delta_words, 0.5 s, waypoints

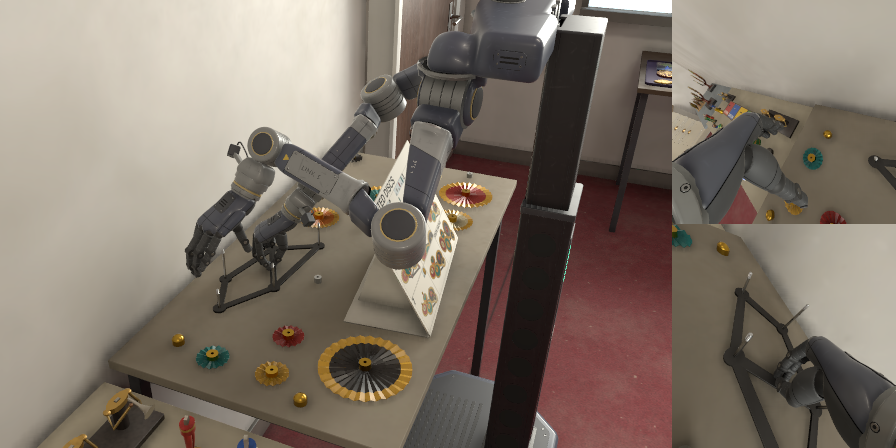R -158 918 1380, -1 100 0, -99 -1 -11, 0, tips 16 42 121, 23 52 124, 7 54 125, -10 43 56, -22 42 51. L -223 715 1100, 0 100 0, 83 0 56, 96, tips 15 12 123, 21 -106 124, 4 -106 125, -13 -107 122, -28 -104 102. Base. Camera 1735, 0 50 86, 100 0 0

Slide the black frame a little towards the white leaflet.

R right 7 down 1 near 3 tipaway 0 open 1t501502499i499497499m500496498r500500500l501499501 L right 0 B500500500
